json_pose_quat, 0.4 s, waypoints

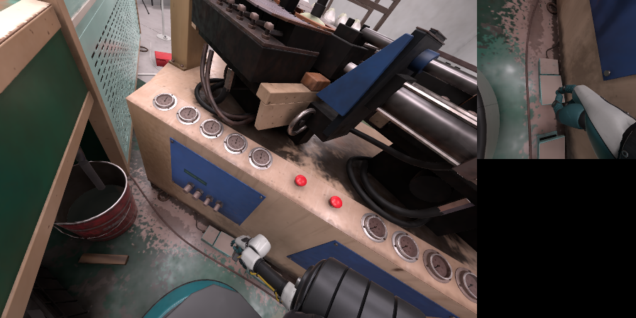R 197 -367 203, -41 10 -91, 88 -22 -42, 0, tips 33 78 95, 29 110 121, 5 41 64, -10 38 59, -22 37 54. Base. Head -43 31. Camera 257 -65 1100, 35 -58 -74, -62 -73 28
{"arm": {"position": [0.197, -0.367, 0.203], "rotation": [0.171, -0.770, -0.600, 0.134], "gripper": 0.000, "thumb": [0.033, 0.078, 0.095], "index": [0.029, 0.110, 0.121], "middle": [0.005, 0.041, 0.064], "ring": [-0.010, 0.038, 0.059], "little": [-0.022, 0.037, 0.054]}, "base": [0.000, 0.000, 0.000], "head": [-0.750, 0.549]}

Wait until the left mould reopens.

{"arm": {"position": [0.201, -0.367, 0.306], "rotation": [0.170, -0.771, -0.600, 0.130], "thumb": [0.032, 0.078, 0.095], "middle": [0.005, 0.040, 0.065]}, "head": [-0.747, 0.550]}
